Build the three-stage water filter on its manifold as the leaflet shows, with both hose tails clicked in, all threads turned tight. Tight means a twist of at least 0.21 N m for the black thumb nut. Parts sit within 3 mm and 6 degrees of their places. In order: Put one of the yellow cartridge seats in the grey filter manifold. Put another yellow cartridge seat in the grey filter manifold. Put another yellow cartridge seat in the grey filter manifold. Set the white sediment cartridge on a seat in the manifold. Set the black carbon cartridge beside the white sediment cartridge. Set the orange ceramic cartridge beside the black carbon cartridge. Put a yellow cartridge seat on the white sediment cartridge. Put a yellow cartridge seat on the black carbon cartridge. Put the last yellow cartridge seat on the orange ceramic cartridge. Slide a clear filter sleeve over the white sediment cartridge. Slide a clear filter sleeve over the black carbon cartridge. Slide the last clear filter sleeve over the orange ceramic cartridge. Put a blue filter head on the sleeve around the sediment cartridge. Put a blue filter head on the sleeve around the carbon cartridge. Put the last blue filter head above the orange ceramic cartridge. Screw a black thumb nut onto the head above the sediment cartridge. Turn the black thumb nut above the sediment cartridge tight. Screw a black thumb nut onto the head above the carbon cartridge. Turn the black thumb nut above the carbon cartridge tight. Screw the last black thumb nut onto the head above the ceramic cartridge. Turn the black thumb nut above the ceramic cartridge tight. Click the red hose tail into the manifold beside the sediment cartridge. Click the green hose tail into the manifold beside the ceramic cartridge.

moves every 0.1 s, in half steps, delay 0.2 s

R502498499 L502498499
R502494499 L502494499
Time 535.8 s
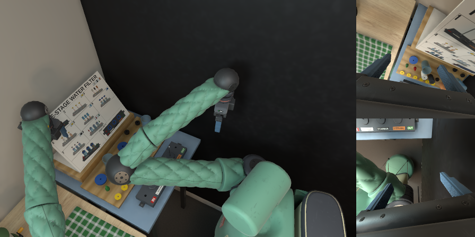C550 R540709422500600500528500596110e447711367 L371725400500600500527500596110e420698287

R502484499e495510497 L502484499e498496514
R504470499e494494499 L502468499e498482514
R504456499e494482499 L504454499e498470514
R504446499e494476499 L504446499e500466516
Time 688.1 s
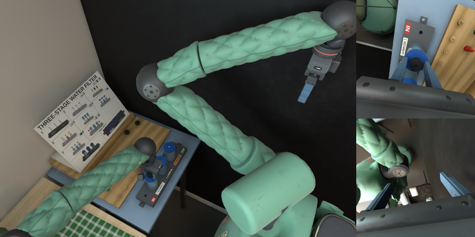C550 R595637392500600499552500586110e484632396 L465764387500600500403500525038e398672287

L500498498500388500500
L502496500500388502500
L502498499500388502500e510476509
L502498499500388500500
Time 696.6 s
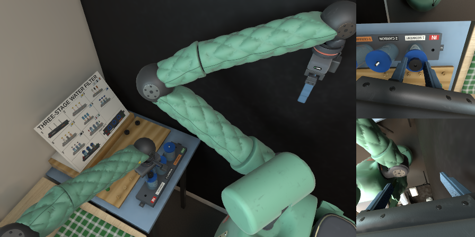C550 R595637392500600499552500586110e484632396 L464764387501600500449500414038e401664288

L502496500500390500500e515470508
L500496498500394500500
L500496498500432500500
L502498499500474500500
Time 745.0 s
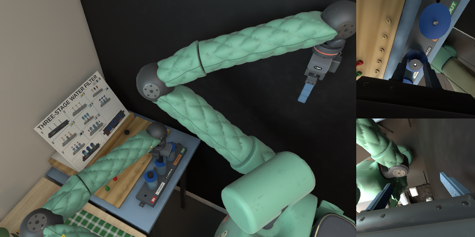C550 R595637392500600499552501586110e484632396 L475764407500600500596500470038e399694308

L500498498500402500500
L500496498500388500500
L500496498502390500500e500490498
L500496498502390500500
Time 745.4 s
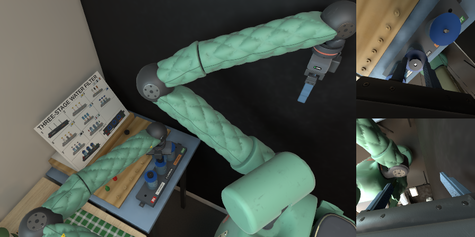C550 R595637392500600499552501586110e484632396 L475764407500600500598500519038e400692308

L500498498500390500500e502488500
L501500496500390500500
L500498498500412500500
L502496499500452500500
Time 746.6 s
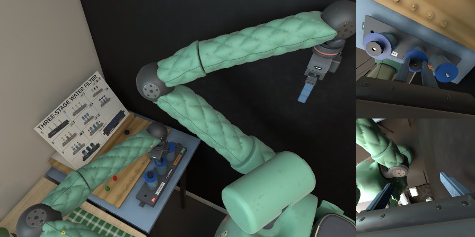C550 R595637392500600499552501586110e484632396 L475764407499600500530500596027e400687308

L501498496500516498500
L501498496500524498500e497506495
L501498496500528498500
L501498496500526500500
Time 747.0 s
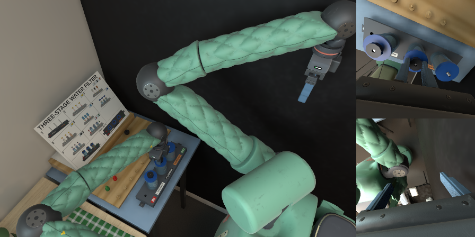C550 R595637392500600499552501586110e484632396 L475764407500600500537500593027e400687308

L501498496500520500500
L501498496500514500500
L501498496500512500500
L501498496500512500500
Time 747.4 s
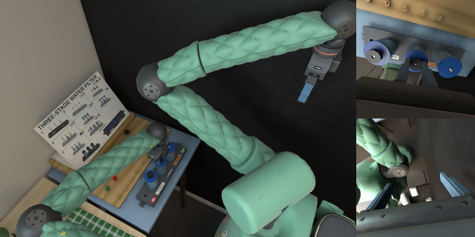C550 R595637392500600499552501586110e484632396 L475764407500600500548500587027e400687308

L501498496500512500500
L501498496500510500500
L501498496500498500500
hold
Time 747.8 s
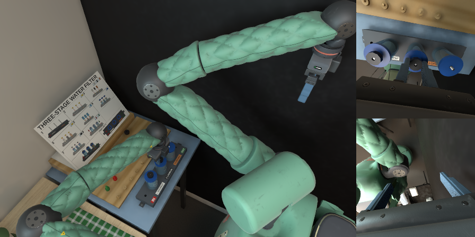C550 R595637392500600499552501586110e484632396 L475764407500600500553500585027e400688308

hold
hold
hold
L500498498500514500500
L500498498500528500500
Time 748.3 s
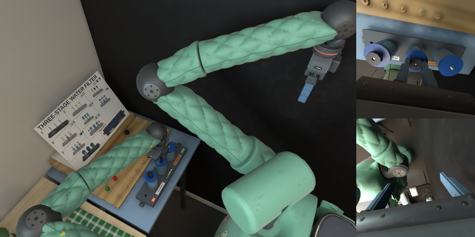C550 R595637392500600499552501586110e484632396 L475764407500600500552500585027e400688308

L500498498500526500500
L500498498500500500500
hold
hold
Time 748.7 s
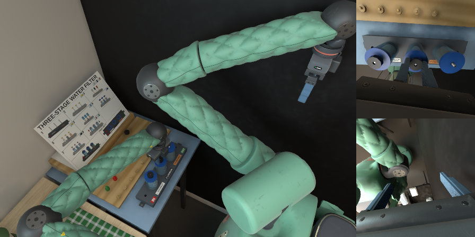C550 R595637392500600499552501586110e484632396 L475764407500600500561500580027e400689308

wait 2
L501498496500500500500
L501498496500512500500
L501498496500526500500
L501498496500526500500
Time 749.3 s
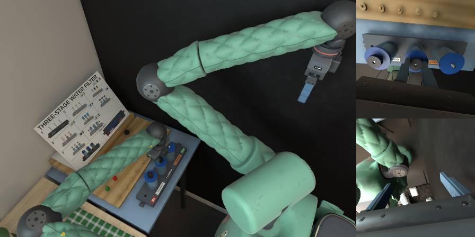C550 R595637392500600499552501586110e484632396 L475764407500600500560500580027e400689308

L501498496500494500500
hold
hold
hold
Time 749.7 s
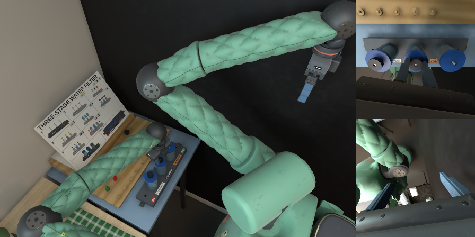C550 R595637392500600499552501586110e484632396 L475764407500600500563500577027e400689308

R501498496
L500498498500500500500
L500498498500514500500
L500498498500526500500
L500498498501524502500
L500498498500496500500
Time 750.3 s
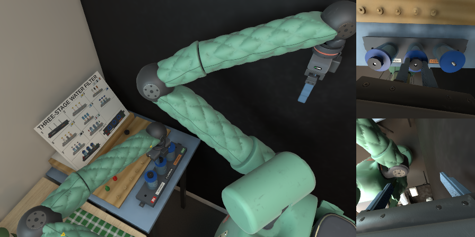C550 R595637392500600499552501586110e484632396 L475764407500600500566500575027e400690308

hold
hold
hold
hold
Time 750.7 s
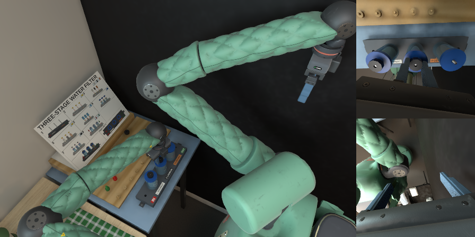C550 R595637392500600499552501586110e484632396 L475764407501600500567500574027e400690308

L501498496502512500500
L501498496501526502500
L501498496500524502500
L501498496500496500500
hold
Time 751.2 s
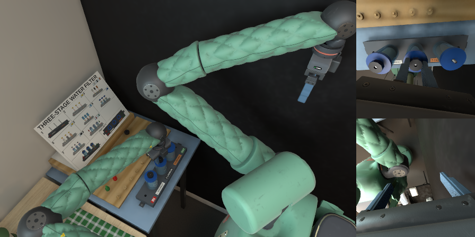C550 R595637392500600499552501586110e484632396 L475764407500600500573500568027e400691308

hold
hold
hold
L500498498500512500500
L500498498500526500500
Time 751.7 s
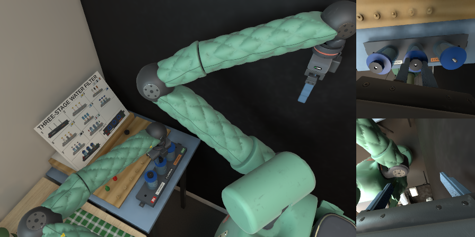C550 R595637392500600499552501586110e484632396 L475764407500600500571500570027e400691308

L500498498500524500500
L501498496500494500500
hold
hold
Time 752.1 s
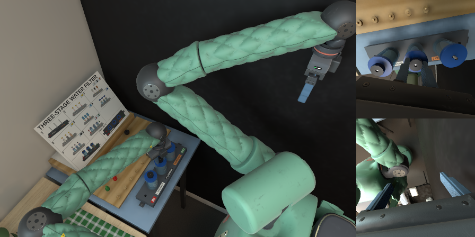C550 R595637392500600499552501586110e484632396 L475764407500600500577500564027e399691308

hold
hold
L500498498500514500500
L500498498500526500500
L500498498500526500500
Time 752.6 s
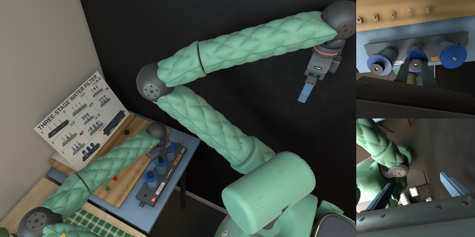C550 R595637392500600499552501586110e484632396 L475764407500600500574500567027e399691308

L501498496500494500500
hold
hold
hold
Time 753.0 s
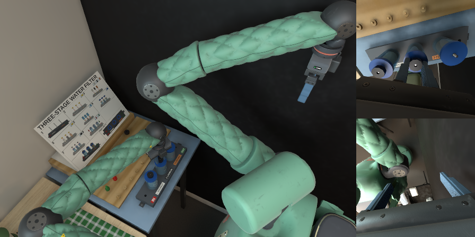C550 R595637392500600499552501586110e484632396 L475764407500600500577500564027e399692308

hold
L500498498500502500500
hold
L500498498500504500500
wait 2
L500498498500504500510
L500498498502504500509
hold
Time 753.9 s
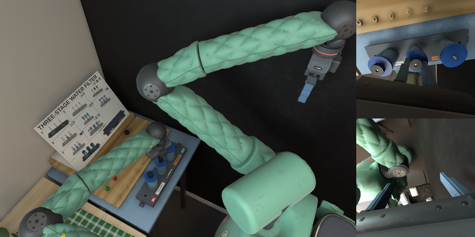C550 R595637392500600499552501586110e483632396 L475764407501600500577500564027e399692308

L501496496500502500500
L500494498
L497480505500496500500
L488468514500492500500
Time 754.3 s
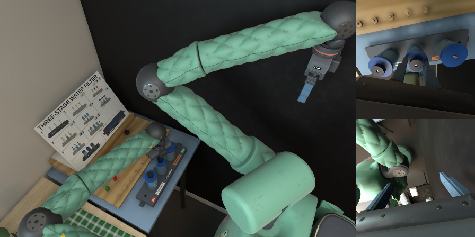C550 R595637392500600499552501586110e484632396 L474764407500600500578500563036e399692308

L470470536500486500500
L450482557500482500500
L435500574500478500500e510510527
L427514582502476500500
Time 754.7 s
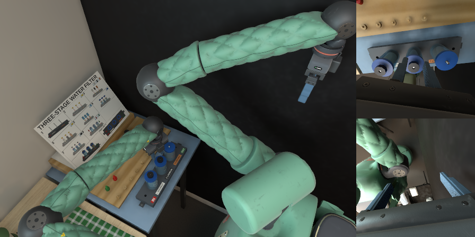C550 R595637392500600499552501586110e484632396 L469759414501600500572500570036e400690310

L427524584501474502500
L429530585501474502500
L428534587501474502500
L429538583502474500500
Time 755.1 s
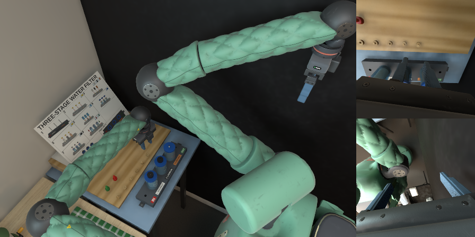C550 R595637392500600499552501586110e484632396 L454764432500600500558500581036e403694317

L430538581502474500500
L430540581502474500500e530538559
L432542580501476502500
L435542576501476502500
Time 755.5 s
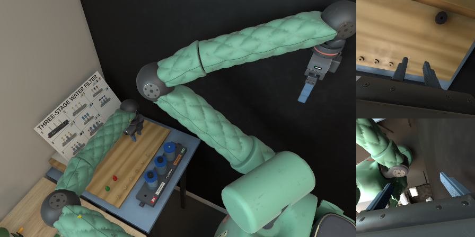C550 R595637392500600499552501586110e484632396 L439773449501600500542500591036e408701328

L441540568501478502500
L453532554501482502500
L468522537502488500500
L480516522502492500500
